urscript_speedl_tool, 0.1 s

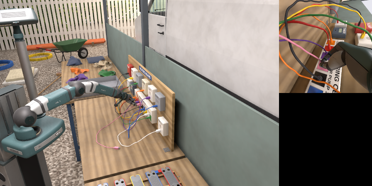R -66 839 1681, 71 70 3, -3 0 100, 0, tips 17 37 125, 18 52 126, 6 45 63. Base. Camera 964, -2 40 92, 100 4 0

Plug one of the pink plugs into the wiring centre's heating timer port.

speedl(in_tool([0.009, -0.004, -0.007, -0.05, 0.02, -0.02]), a=5)
rq_move(255)
set_thumb([-0.002, -0.011, 0.006])
set_index([-0.003, 0.010, 0.006])
set_middle([0.000, -0.001, 0.014])
set_base([-0.002, 0.000, 0.01])
